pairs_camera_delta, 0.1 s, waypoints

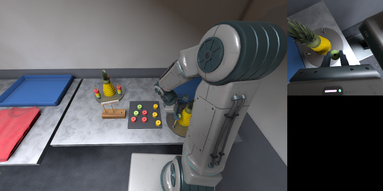R 199 117 662, 47 71 52, -38 69 -61, 28. Base. Camera 716, 0 -67 -75

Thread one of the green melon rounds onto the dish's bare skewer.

position x=+0 y=+20 z=+22 rotation rx=+0.0 ry=-0.1 rz=+0.0 grip=-6 | base forward=+0 left=+0 turn_left=+0.0
